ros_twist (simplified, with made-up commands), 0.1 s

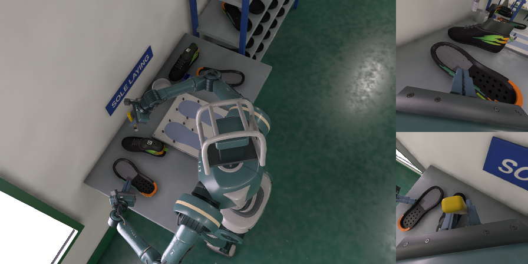R 565 -54 190, 47 40 -79, 69 -73 5, 21. L 469 185 35, 36 -83 -44, -92 -39 -2, 3. Base. Camera -169 438 1715, 25 -35 -90, -87 -48 -6

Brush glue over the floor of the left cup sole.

right_twist: {linear: {x: -0.082, y: 0.217, z: -0.021}, angular: {x: 0.00, y: 0.04, z: 0.33}}
right_gripper: {position: 0.000}
left_twist: {linear: {x: 0.000, y: 0.000, z: 0.000}, angular: {x: 0.00, y: 0.00, z: 0.00}}
left_gripper: {position: 0.006}
cmd_vel: {linear: {x: 0.000, y: 0.000}, angular: {z: 0.00}}
